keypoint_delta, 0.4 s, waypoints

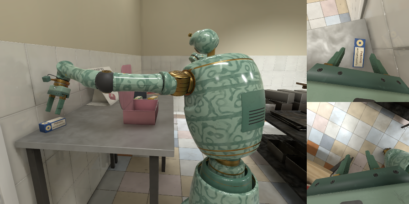R 390 190 1460, 26 95 17, 56 -1 -83, 46. L -482 240 778, -22 90 -37, -84 1 54, 75. Base. Camera 1131, 0 25 97, 100 0 0

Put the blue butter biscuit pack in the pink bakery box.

R500500500 L492556505500497487507499500 B500500500
